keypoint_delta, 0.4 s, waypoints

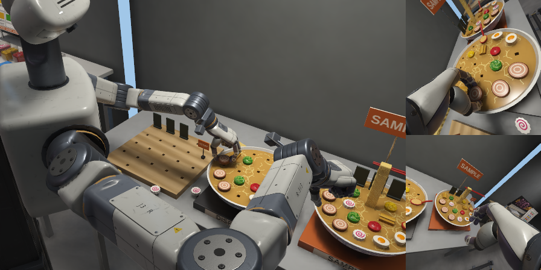R 308 577 614, 18 98 11, 85 -21 49, 35, tips 15 22 125, 24 71 125, 7 71 125, -10 40 66, -22 39 60. L 102 771 999, 0 100 1, -100 0 5, 35, tips 15 -21 124, 23 -72 125, 5 -71 125, -10 -43 56, -22 -42 50. Base. Camera 888, 2 56 83, 100 -3 0

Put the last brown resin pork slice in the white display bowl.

R500500500496501498504499502t500500500i500499500m500500500r500500500l500500500 L500506499514500500484500501t502477494i499513497m500511496r500500500l501500500 B500500500
